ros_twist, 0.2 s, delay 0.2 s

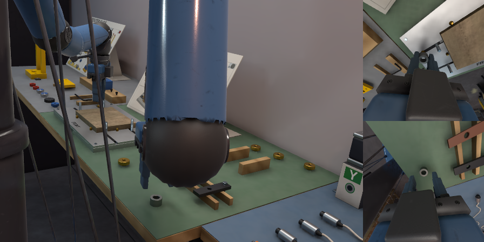R 204 -116 57, 0 0 -100, 77 -64 0, 44. L 584 408 57, 0 0 -100, -93 -37 0, 25. Base. Camera -398 -515 429, 82 48 -31, 53 -85 8

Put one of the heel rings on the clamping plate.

right_twist: {linear: {x: 0.000, y: 0.001, z: -0.085}, angular: {x: 0.00, y: 0.00, z: 0.00}}
right_gripper: {position: 0.044}
left_twist: {linear: {x: -0.002, y: -0.002, z: -0.037}, angular: {x: 0.00, y: 0.00, z: 0.00}}
left_gripper: {position: 0.000}
cmd_vel: {linear: {x: 0.000, y: 0.000}, angular: {z: 0.00}}
